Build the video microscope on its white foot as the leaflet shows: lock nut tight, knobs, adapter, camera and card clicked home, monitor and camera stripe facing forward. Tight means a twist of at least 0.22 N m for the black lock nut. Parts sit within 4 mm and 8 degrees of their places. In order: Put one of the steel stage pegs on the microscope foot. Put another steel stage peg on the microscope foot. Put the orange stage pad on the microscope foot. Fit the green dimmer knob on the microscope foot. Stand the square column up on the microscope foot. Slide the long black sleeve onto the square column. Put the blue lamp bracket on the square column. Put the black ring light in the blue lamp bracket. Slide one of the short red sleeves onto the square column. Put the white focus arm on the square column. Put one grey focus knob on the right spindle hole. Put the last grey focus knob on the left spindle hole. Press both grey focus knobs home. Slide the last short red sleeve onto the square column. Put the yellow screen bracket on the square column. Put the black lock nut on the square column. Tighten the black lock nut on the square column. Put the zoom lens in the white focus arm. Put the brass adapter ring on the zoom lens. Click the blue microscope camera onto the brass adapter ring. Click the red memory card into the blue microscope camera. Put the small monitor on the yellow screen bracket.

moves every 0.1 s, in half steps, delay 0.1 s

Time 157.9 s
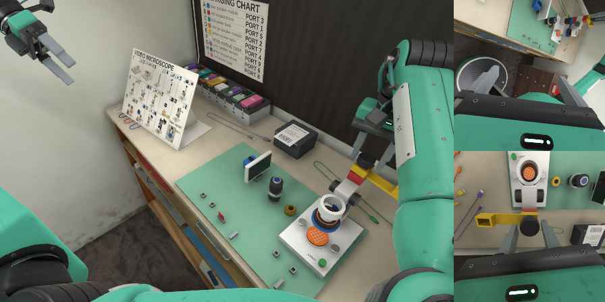C543 R576598342497600500420498560034e543567259 L407563387562575478556438446110e298572419

R498498498500498500500
R498498498500508500500
R500498496500546500495
R500498496500586502500
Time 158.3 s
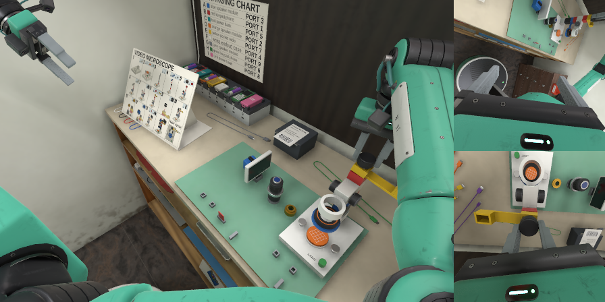C543 R575598343497600500422498563033e543567259 L406563387562575478556438446110e298572419

R500498496500602502500
R498498496500606502500e498494496
R498498496500606502500
R496498498500604500500
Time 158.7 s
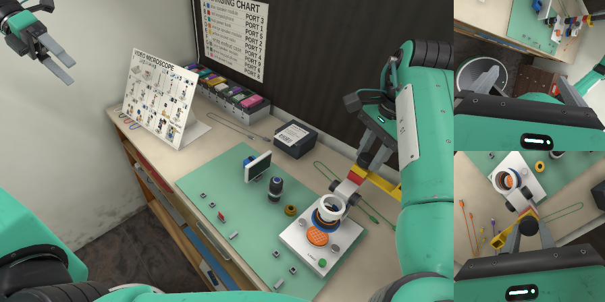C543 R576598342496600502489497599033e543567258 L406563387562575478556438446110e298572419

R496498498500606500500
R498498496502606502500e499496492
R498498496502606502500
R496498498502608502500
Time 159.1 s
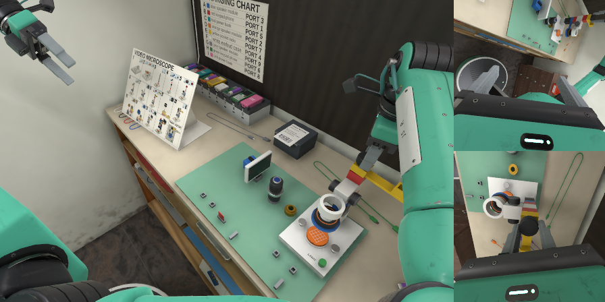C543 R575598342498600505564498577033e543566256 L406563387562575478556438446110e298572419

R496498498502606502500
R496498498502606500500e497492494
R498498498500606500500
R498498498500606502500
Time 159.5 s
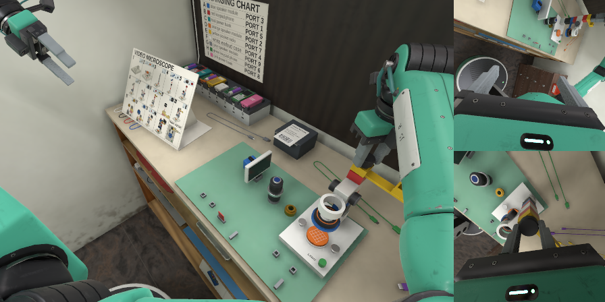C543 R575598341500600506600499506033e543566254 L406563387562575478556438446110e298572419

R496498500500606502500
R496498500500606500500
R496498500500606500500e499492508
R498498498502606502500
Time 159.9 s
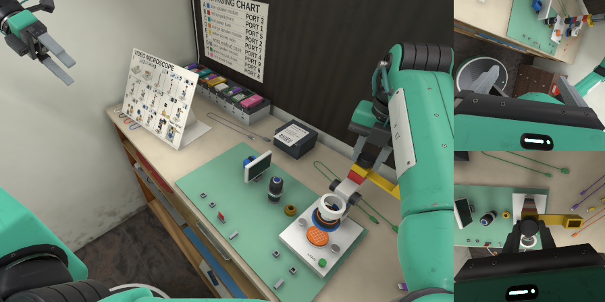C543 R575598342503600504573501431033e543565254 L406563387562575478556438446110e298572419

R498498498502606502500e499488508
R498498500500606502500
R500498500500608502500
R500498500500608502500
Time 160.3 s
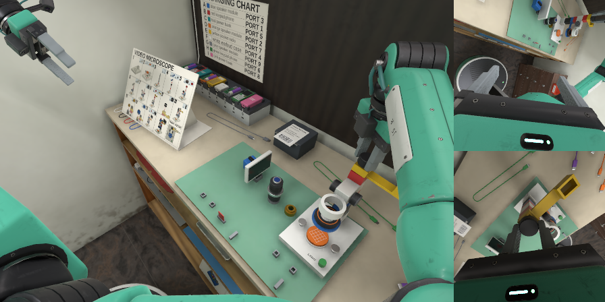C543 R574598342503600502500502400033e542563255 L406563387562575478556438446110e298572419

R500498498500606502500e497488512
R500498498500606502500
R502498498500606502500
R502498498500606502500
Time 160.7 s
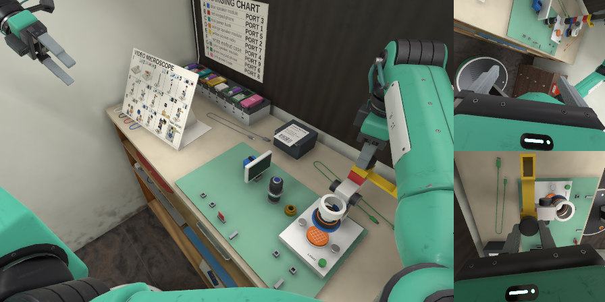C543 R575598343502600499427501431033e542561257 L406563387562575478556438446110e298572419

R502498498500606502500
R502498498500598502500e497488508
R500498496500560500500
R500498496500522500500
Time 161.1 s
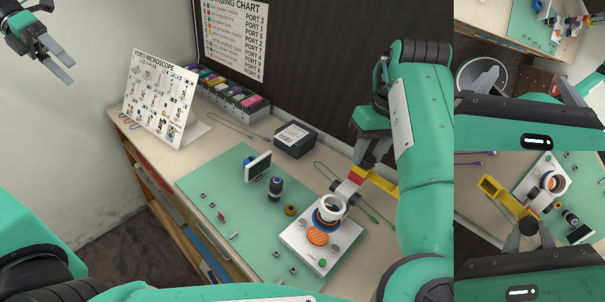C543 R575598343499600499400499498033e542560258 L406563387562575478556438446110e298572419

hold
hold
R498498498500454498510
R496498498500410496500
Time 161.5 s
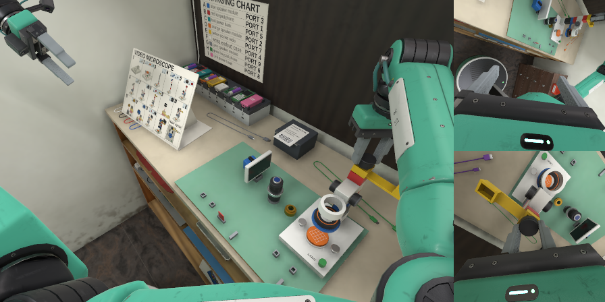C543 R575598343499600499400499499033e541560258 L406563387562575478556438446110e298572419

R496498496500394496500
R496498496500394496500
R494498497500394496500e502504496
R496498496500394496500
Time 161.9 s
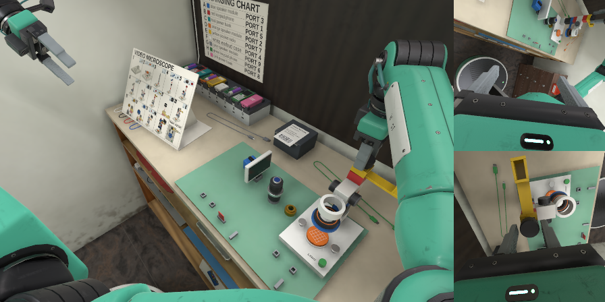C543 R574598342503600499431502427043e542562257 L407563387562575478556438446110e298572419

R496496496500392498500
R495496494500394498500
R497498494500396496500e501506494
R500498496500396496500
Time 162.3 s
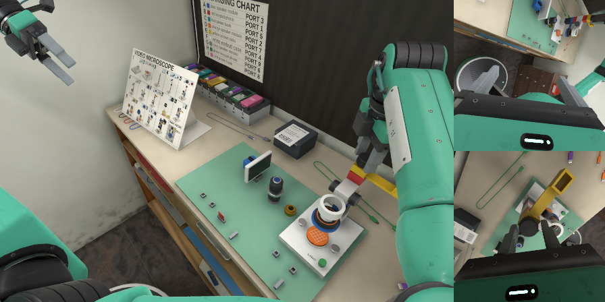C543 R574598342504600503506502400043e542564255 L406563387562575478556438446110e298572419

R500498496500394496500
R500498496500394498500e500502496
R500498496500392498500
R500496498500394496500
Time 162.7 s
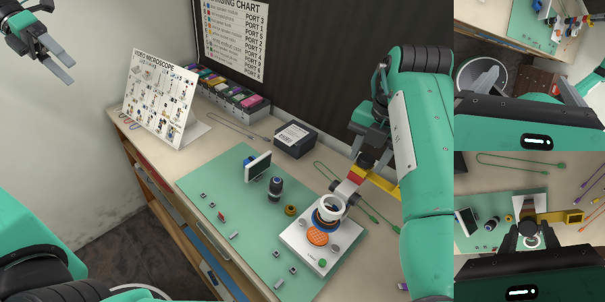C543 R575598341503600506577501436043e542565253 L406563387562575478556438446110e298572419

R500498498500394496500
R502498498500394498500
R502498498500394498500e501498510
R500498500500396498500
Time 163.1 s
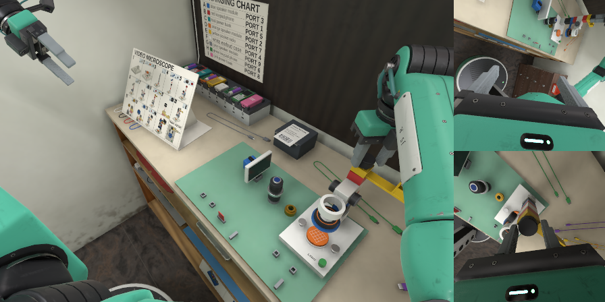C543 R575598341500600507599499512043e543567253 L406563387562575478556438446110e298572419

R500496500500394496500
R500498502500394496500
R500498502500396498500e502498520
R500498502498394498500
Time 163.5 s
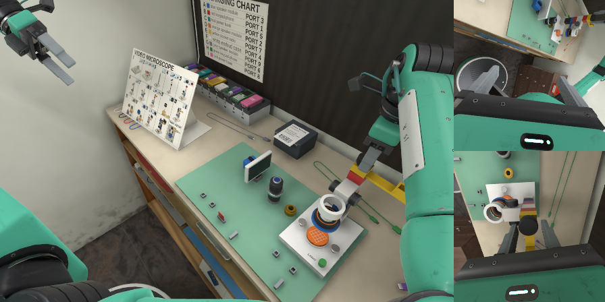C543 R576598341497600506560497580043e543567255 L406563387562575478556438446110e298572419

R500496502500394496500
R498498502500394498500e500496518
R496498502500394498500
R496496502500394498500
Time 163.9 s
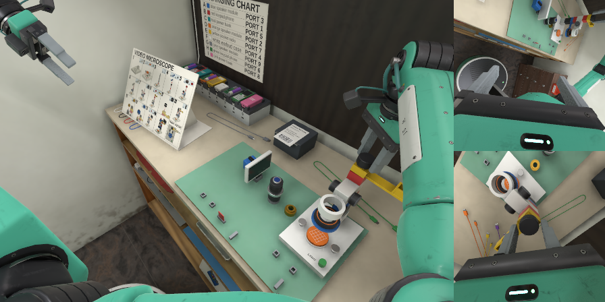C543 R576598342495600502483497598043e543567258 L406563387562575478556438446110e298572419

R496498500500394498500
R496498502500400498485
R496498500500438498500e499494508
R498498498500480498500
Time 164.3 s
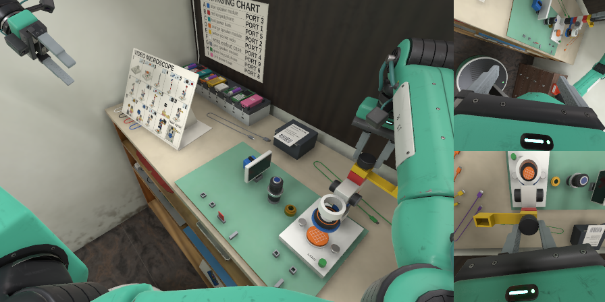C543 R576598343496600499420498560033e543567260 L406563387562575478556438446110e298572419

hold
R500498498500508500500
R500498496500546500500
R500498496500586500500
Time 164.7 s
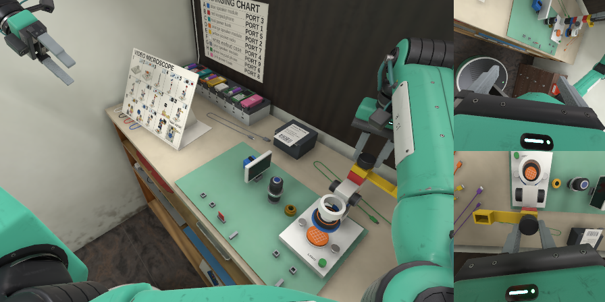C543 R576598343496600499423498563033e543566260 L406563387562575478556438446110e298572419

R499498494500602502500
R499498494500606502500
R499498494500606502500e499494494
R497498494500606502500
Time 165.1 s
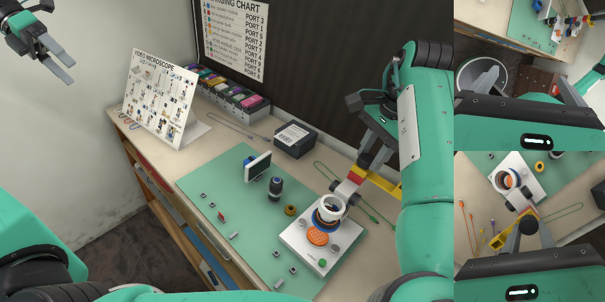C543 R576598342495600502489497599033e543567258 L406563387562575478556438446110e298572419

R495498494500606502500
R496498496500606502500
R496498496500608502500e497496490
R496498496502608502500
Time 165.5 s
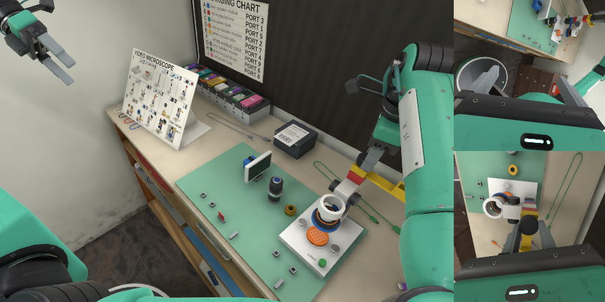C543 R576598341497600505565498576033e543567255 L406563387562575478556438446110e298572419

R496498496502606502500
R496498498500606502500
R494498499500606502500e498492496
R494498499500606500500
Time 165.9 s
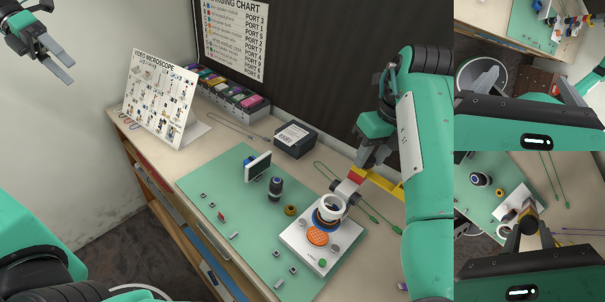C543 R575598341500600507600500505033e543567253 L406563387562575478556438446110e298572419

R494498501502606500500
R496498500502606502500
R496498500500606502500e499490508
R496498502500606502500
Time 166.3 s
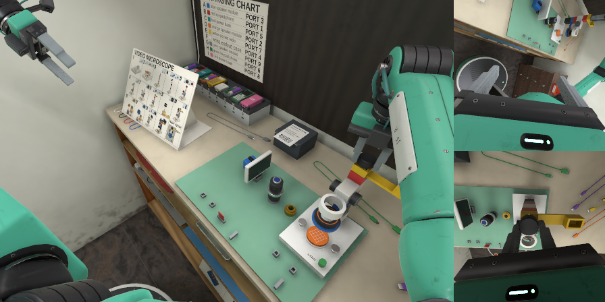C543 R574598341503600506572501431033e542566253 L406563387562575478556438446110e298572419

R498498502500606502500
R498498502500608502500
R500498500502606502500e497486510
R500498500502606502500
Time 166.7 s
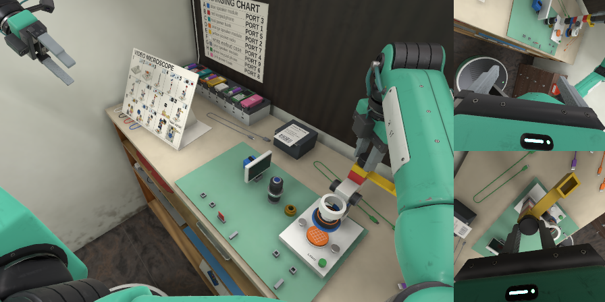C543 R574598342505600502500502400033e542564255 L406563387562575478556438446110e298572419

R500498500500608502500
R502498500500604504500
R502498500502606504500
R504498498500606502500e497490512
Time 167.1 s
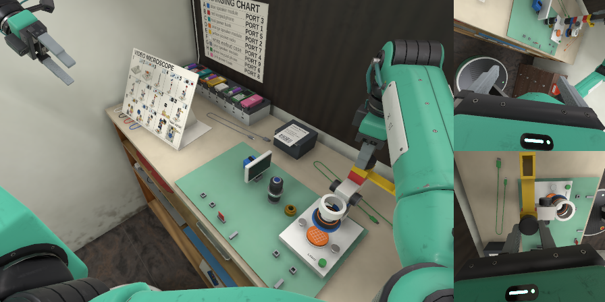C543 R574598343502600499427501432033e542562257 L406563387562575478556438446110e298572419

R504498498500606502500
R504498498500600502500
R502498496500562500500
R500498496500520500500
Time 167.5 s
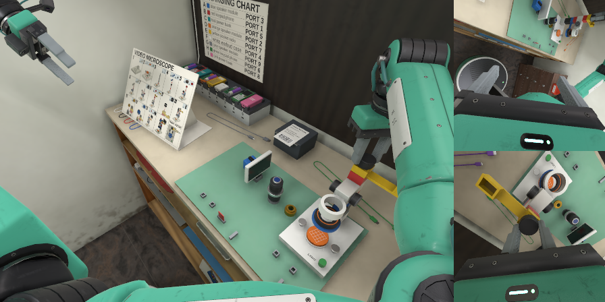C543 R575598343499600498400499500033e542560259 L406563387562575478556438446110e298572419

hold
hold
R498498496500454498510
R496498498498408498500e498496504
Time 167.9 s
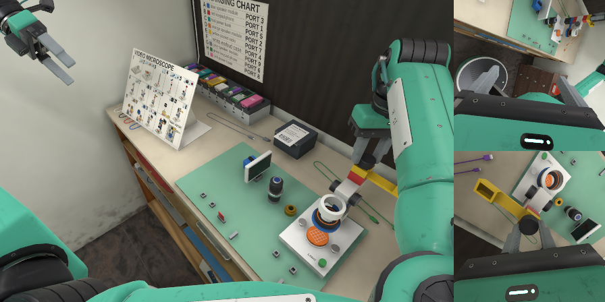C543 R575598343499600498400499499033e542560259 L406563387562575478556438446110e298572419

R494498497498394498500
R492496497500392496500
R493498495502396496500
R495498494500394498500
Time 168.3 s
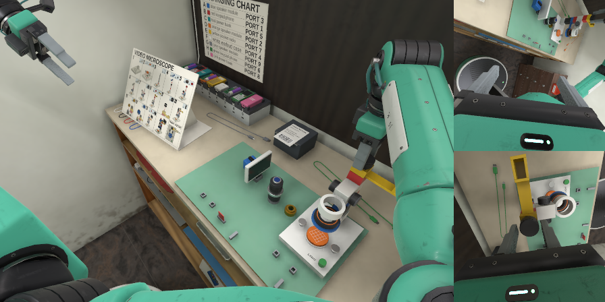C543 R574598343503600499432501427043e542561258 L406563387562575478556438446110e298572419

R495498494500394498500e501504492
R497498494500394498500
R497496494500394496500
R497498494500394496500
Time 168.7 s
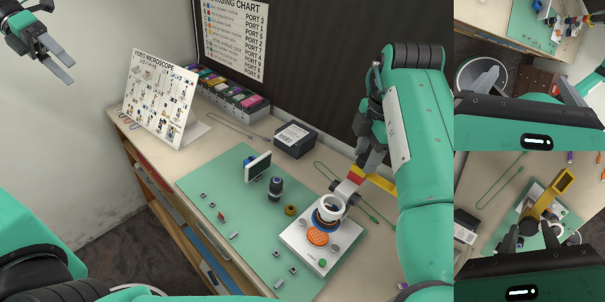C543 R574598342505600502506502400043e542563255 L406563387562575478556438446110e298572419

R499498494500394498500e499504492
R501498494500394498500
R502496496500396498500
R502498496500394498500
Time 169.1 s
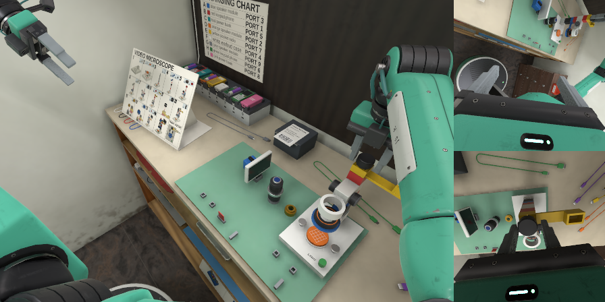C543 R574598341504600506577501436043e542565252 L406563387562575478556438446110e298572419

R502498498502394498500
R502498498500394496500e500500504
R504498498500394496500
R502496500500394498500
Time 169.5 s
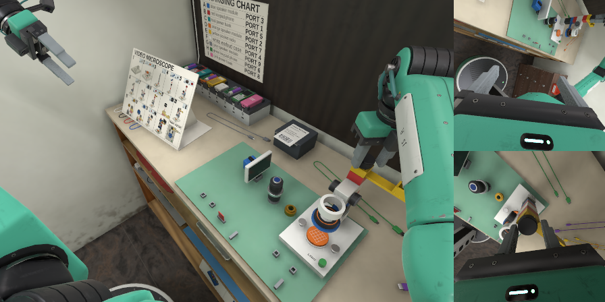C543 R575598340500600507599499512043e543566252 L407563387562575478556438446110e298572419

R502498502500394498500
R502498504500394498500e502498522
R500498504500394496500
R500496504500392496500
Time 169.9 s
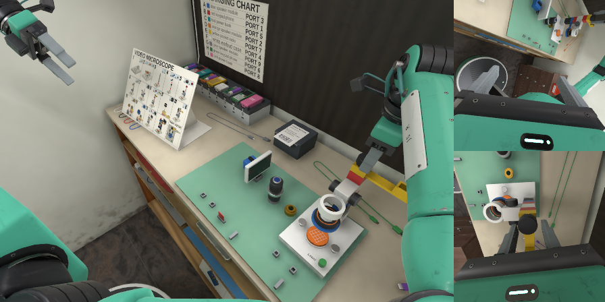C543 R576598341496600506560498580043e543567255 L407563387562575478556438446110e298572419

R500498502500394498500e500496520
R498498504500394498500
R496496504500394498500
R496498504500394498500
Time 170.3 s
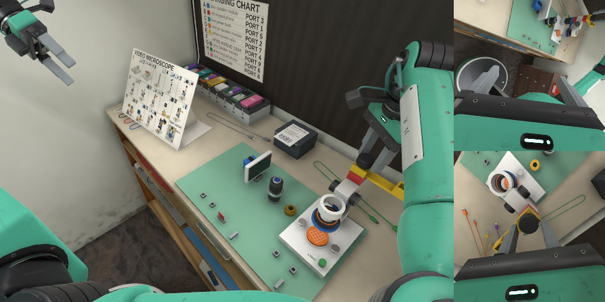C543 R577598342495600502482497598043e543567258 L406563387562575478556438446110e298572419

R496498502500396496500e499496514
R494498501500402496485
R494496501500440498500
R496498500500480500500
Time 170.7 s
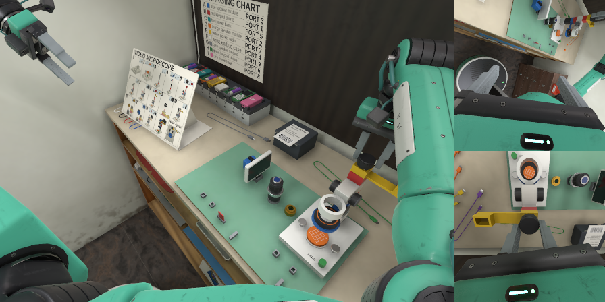C543 R576598343496600499420498560033e543566260 L406563387562575478556438446110e298572419

hold
R500498498500508500500
R500498496500546502500
R501498494500586502500
